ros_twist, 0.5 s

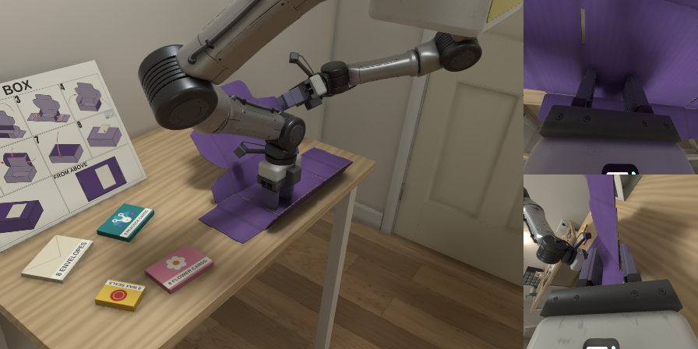R 395 -115 947, 32 92 -23, 72 -39 -57, 30. L 255 104 814, 0 0 -100, -3 -100 0, 45. Base. Camera -238 873 1408, 50 -71 -51, -80 -60 5

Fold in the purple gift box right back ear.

right_twist: {linear: {x: 0.016, y: -0.066, z: -0.031}, angular: {x: -0.42, y: 0.64, z: -0.21}}
right_gripper: {position: 0.070}
left_twist: {linear: {x: 0.000, y: 0.000, z: 0.000}, angular: {x: 0.00, y: 0.00, z: 0.00}}
left_gripper: {position: 0.045}
cmd_vel: {linear: {x: 0.000, y: 0.000}, angular: {z: 0.000}}
